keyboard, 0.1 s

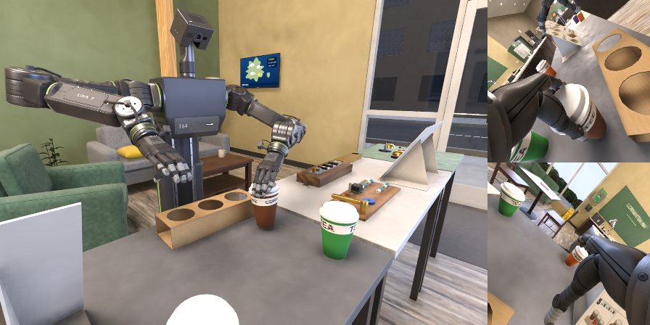R -161 190 521, 19 97 -18, 69 -26 -67, 81, tips 13 -31 89, 18 110 90, 3 110 91, -11 111 88, -26 105 70. L 58 272 689, -8 99 -14, 48 16 86, 81, tips 12 9 103, 19 -90 104, 3 -89 105, -11 -86 102, -23 -83 88. Base. Camera 387, 0 26 97, 100 0 0

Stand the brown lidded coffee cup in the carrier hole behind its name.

L> x10
